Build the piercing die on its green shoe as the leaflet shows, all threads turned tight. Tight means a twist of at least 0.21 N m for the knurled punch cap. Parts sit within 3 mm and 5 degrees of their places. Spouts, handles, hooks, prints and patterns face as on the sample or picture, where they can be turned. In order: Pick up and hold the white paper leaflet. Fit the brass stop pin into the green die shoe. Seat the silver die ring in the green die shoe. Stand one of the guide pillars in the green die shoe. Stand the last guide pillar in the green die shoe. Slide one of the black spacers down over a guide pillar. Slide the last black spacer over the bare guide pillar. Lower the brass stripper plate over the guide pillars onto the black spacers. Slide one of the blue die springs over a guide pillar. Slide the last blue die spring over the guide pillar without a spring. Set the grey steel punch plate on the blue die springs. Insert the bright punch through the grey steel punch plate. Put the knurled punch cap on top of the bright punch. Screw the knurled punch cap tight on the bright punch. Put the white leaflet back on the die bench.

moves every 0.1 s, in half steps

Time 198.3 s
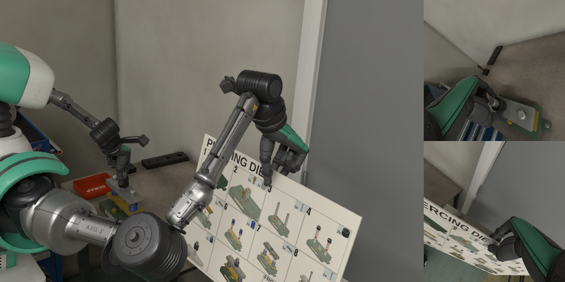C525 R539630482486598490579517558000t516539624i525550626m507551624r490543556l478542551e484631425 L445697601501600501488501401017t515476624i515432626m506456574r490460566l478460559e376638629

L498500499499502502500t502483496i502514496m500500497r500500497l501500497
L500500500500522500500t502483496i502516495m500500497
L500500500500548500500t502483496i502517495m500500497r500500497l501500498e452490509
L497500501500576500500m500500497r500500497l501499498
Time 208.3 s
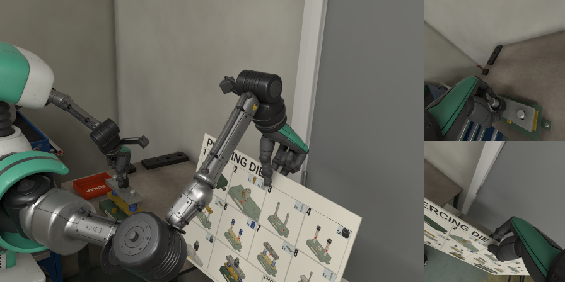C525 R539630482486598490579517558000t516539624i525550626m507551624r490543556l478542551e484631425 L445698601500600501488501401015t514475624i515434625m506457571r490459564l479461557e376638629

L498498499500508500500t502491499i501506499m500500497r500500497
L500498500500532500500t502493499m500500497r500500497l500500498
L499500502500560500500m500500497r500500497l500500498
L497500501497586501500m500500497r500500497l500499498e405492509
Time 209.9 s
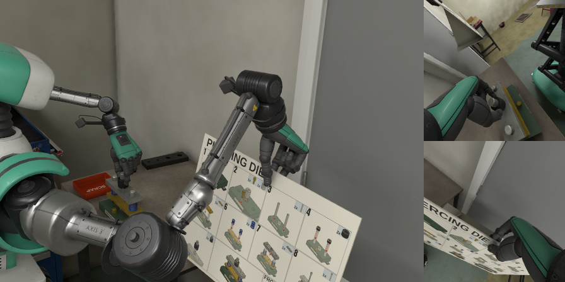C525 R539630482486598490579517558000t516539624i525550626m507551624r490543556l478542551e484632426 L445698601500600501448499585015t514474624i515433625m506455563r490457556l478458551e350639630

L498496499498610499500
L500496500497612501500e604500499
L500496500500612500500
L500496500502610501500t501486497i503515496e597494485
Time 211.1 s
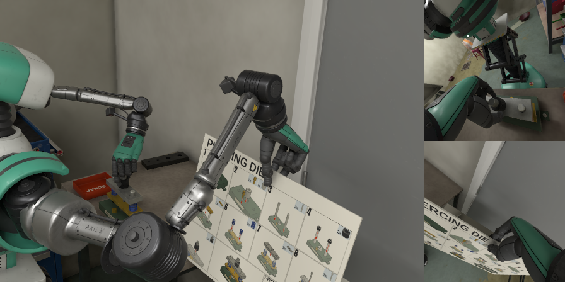C525 R540630482486598490579517558000t516539624i525550626m507551624r490543556l478542551e484631425 L446698601500600501525499597023t514480624i515428625m506455563r490457556l478458551e375640629

L498500499500394500500i500498500m500502507r500502506l500501503
L498498499501390498500m500502507r500501505l501502506
L498498499501390498500m500500506r500501503l500501503e400494498
L498500499501392498500m500500505r500500502l501502503
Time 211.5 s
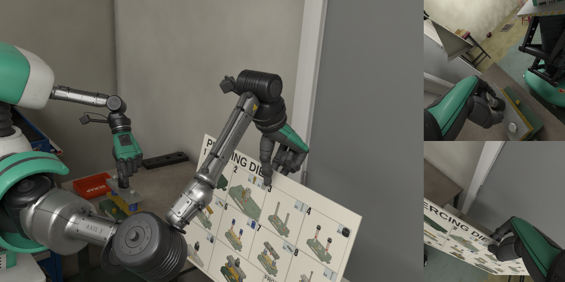C525 R539630482486598490579517559000t516539624i525550626m507551624r490543556l478542551e484631425 L445698601499600501448498585024t514480624i515426625m506457572r490459562l478460556e355639631

L498500499501396498500m500500502r500500502l501501503
L498500499499404497500m500500502r500500502
L500498500500408496500r500500502l500500502
L500500500501412498500r500500502
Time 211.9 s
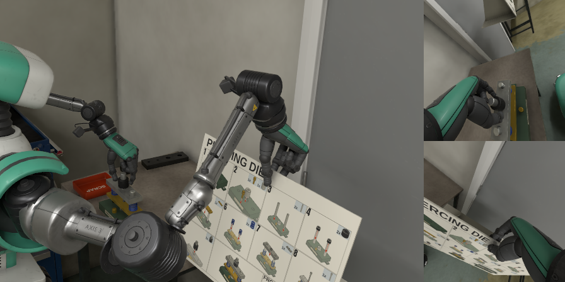C525 R539630482486598490579517558000t516539624i525550626m507551624r490543556l478542551e484631425 L445698601500600501405500531024t514480624i515426625m506457574r490459564l479461559e342639628

L498500499500416500500
L500500500502412501500
L502498501503408499500
L501498503502402496500
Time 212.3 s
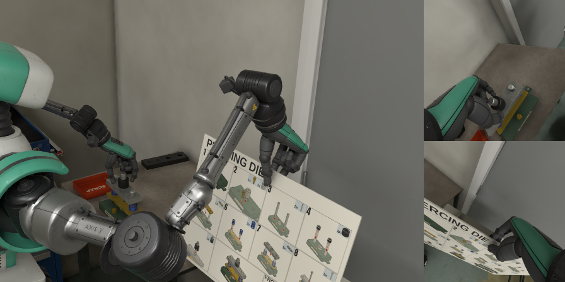C525 R539630482486598490579517558000t516539624i525550626m507551624r490543556l478542551e484631425 L445698601500600501406500467024t514480624i515426625m506457574r490459565l479461559e343639629

L499498502501396498500r500501501
L499498502503392499500t500495500i500505500e611494511
L499500502502390501500
L499500502502400501500t500495500i500506500
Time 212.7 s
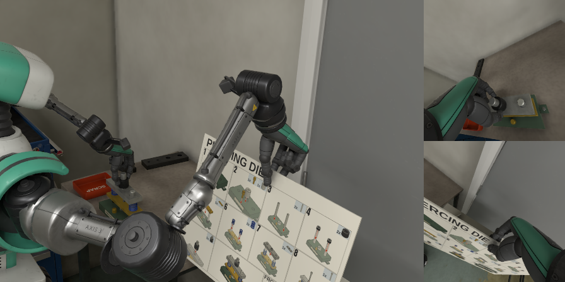C525 R539630482486598490579517558000t516539624i525550626m507551624r490543556l478542551e484631425 L445698601501600500457500410018t514476625i515430626m506457574r490460566l479461559e363639631

L500498500502422501500t500495500i500506500e591500489
L498498499501448503500t501500500i500506500e562490489
L498498499501474503500t502497499i500503499
L498500499t503490498i502509498m500500498r500499498l500499499
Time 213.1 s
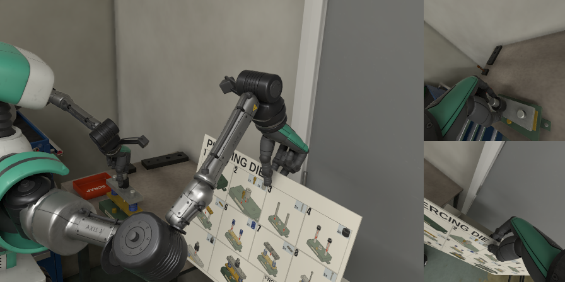C525 R539630482486598490579517558000t516539624i525550626m507551624r490543556l478542551e484631425 L446698601501600501488501401016t513476624i515433626m506457574r490460566l479461559e376638629

L498500499t503483496i502514496m500500497r500500497l501500497
Lt503482495i503517495m500500497r500500497l501499497
L500498500500512500500t503482495i502518494m500500497r500500497
L500498500500538500500m500500497r500500497l501500498
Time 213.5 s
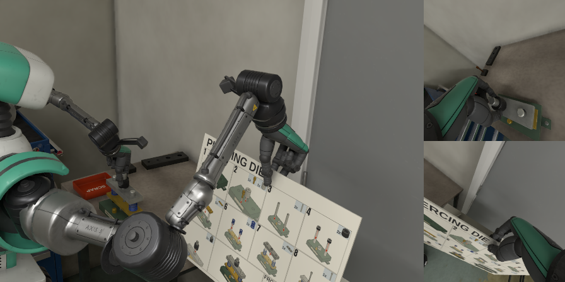C525 R539630482486598490579517559000t516539624i525550626m507551624r490543556l478542551e484631426 L445698601500600501481501402014t514474624i515433625m507457570r490460562l479460556e375638629

L500498500499566502500m500500497r500500497l500500498
L498500499499590502500m500500497r500500497l500500498e401494510
L498500499498606499500
L499498497498610499500t501482495i503517495m500500497r500499497l500499498
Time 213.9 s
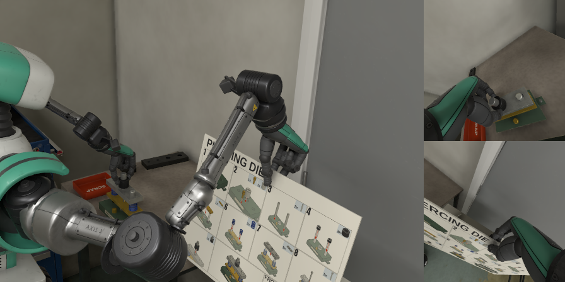C525 R539630482486598490579517559000t516539624i525550626m507551624r490543556l478542551e484631426 L445698601500600501423500436014t515474624i515433625m507457567r490460559l479460554e356638631

L499500497500606500500
L499500497497600501500m500500497l500499498e434500485
L497500497497594501500m500499498r500499498
L497500497498588499500
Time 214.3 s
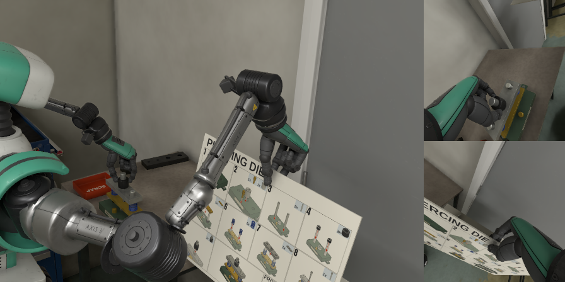C525 R540630482486598490579517558000t516539624i525550626m507551624r490543556l478542551e484631425 L445698601500600501400499503014t514473624i515433625m507456564r490459557l478459552e341639628

L497498497498586499500
L497498497497588501500m500499499r499498499l500499499
L497498497497590501500
L497498497497594501500
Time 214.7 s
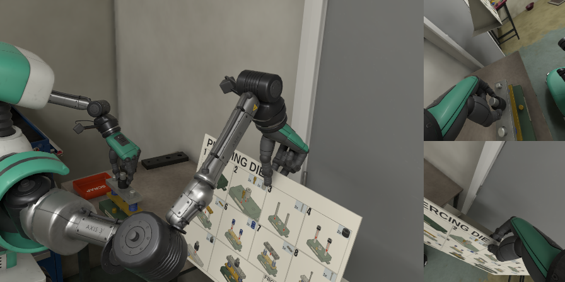C525 R540630482486598490579517558000t516539624i525550626m507551624r490543556l478542551e484631425 L446698601500600501417499556015t513473624i515433625m507455563r490457556l478458551e344639629

L497498497500602500500e569498512
L496496498500608500500
L496496498500610500500
L498496499499612502500e600500498
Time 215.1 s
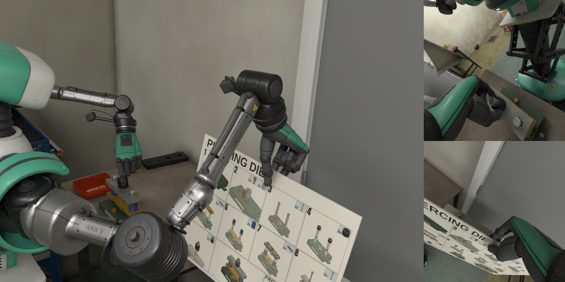C525 R540630482486598489579517558000t516539624i525550626m507551624r490543556l478542551e484631425 L446698601501600501480499598015t513474624i515433625m507455563r490457556l478458551e361640631

L498496499499612502500
L497496501500608500500t502486497i502515496e595496484
L497496501500590500500t501495499i501506499
L497496501502566501500t499500500i500499500
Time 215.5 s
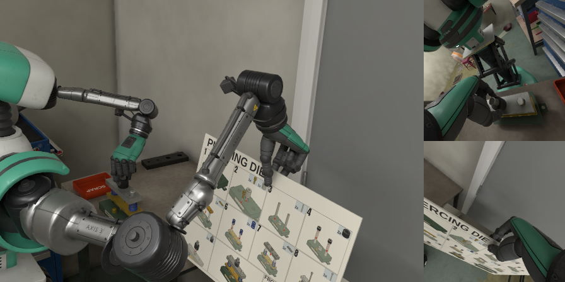C525 R540630482486598490579517558000t516539624i525550626m507551624r490543556l478542551e484631425 L446698601501600500558499581016t514474624i515432626m507455563r490457556l478458551e380640628

Lt499501500
L497498501500498500500t499502500i500499500
L496500500500466500500t500502500i501498500
L496500500500442500500t500505500i500495500m500500501r500501501l500500501e455498512
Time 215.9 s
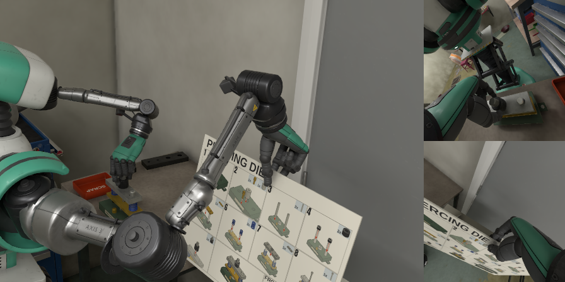C525 R540630482486598490579517559000t516539624i525550626m507551624r490543556l478542551e484631425 L445698601500600501551499586020t513477624i515430626m507455563r490457556l478458551e381640628

L498500499500420500500t501504500m500501505r500502504l500502504
L498500499500402500500t502503500m500502507l501503504
L498500499501394498500m500502508r500501506l500501504e403496510
L498500499501392498500m500500506l501500502
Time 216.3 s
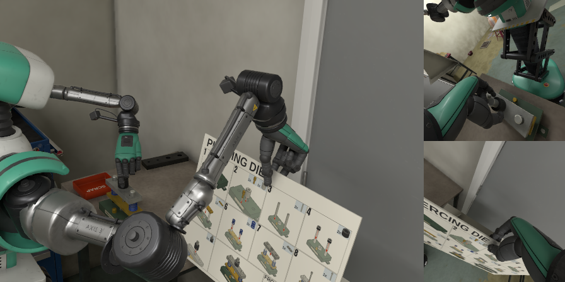C525 R539630482486598490579517559000t516539624i525550626m507551624r490543556l478542551e484631425 L446698601500600502482498598024t515480624i515426626m507457571r490459561l478460555e365640631

L498498499501390498500i500501500m500500504r500500502l501500502
L498500499499390497500r500500502l501500502
L498500499499398497500r500500502e422492488
L498498499501406498500r500500502l500500502
